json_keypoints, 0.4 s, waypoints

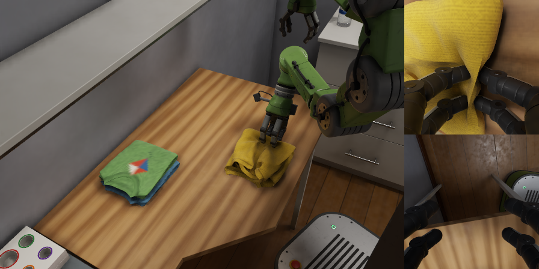R 530 -223 181, 0 0 -100, -99 -16 0, 69, tips 18 -43 146, 18 42 147, -18 42 147, -18 -43 147. L 329 136 19, -14 46 -88, 26 -84 -48, 1, tips 18 9 144, 18 -8 143, -18 -9 144, -18 9 143. Base. Camera -162 801 802, 57 -46 -68, -65 -75 -4
{"right": {"points": [529.6, -223.5, 301.0, 573.8, -216.1, 181.1, 485.8, -230.2, 180.9], "thumb": [18.3, -42.7, 146.3], "index": [18.4, 42.4, 146.6], "middle": [-18.4, 42.4, 146.7], "ring": [-18.4, -42.6, 146.8]}, "left": {"points": [346.0, 80.9, 124.3, 331.4, 127.3, 14.0, 326.0, 144.9, 24.2], "thumb": [18.4, 9.5, 143.7], "index": [18.4, -7.5, 143.3], "middle": [-18.4, -8.5, 143.5], "ring": [-18.4, 9.3, 143.5]}, "base": [0.0, 0.0, 0.000]}

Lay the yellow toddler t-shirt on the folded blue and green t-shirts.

{"right": {"points": [529.5, -223.6, 301.1, 573.9, -216.2, 181.2, 485.5, -230.2, 181.0], "thumb": [18.3, -42.9, 146.3], "index": [18.4, 42.8, 146.6], "middle": [-18.4, 42.8, 146.8], "ring": [-18.4, -42.9, 146.8]}, "left": {"points": [346.8, 78.0, 120.9, 330.1, 131.1, 14.1, 325.1, 147.2, 24.8], "thumb": [18.4, -16.7, 128.1], "index": [18.4, 28.4, 117.6], "middle": [-18.4, 28.5, 117.8], "ring": [-18.4, -27.7, 117.7]}}
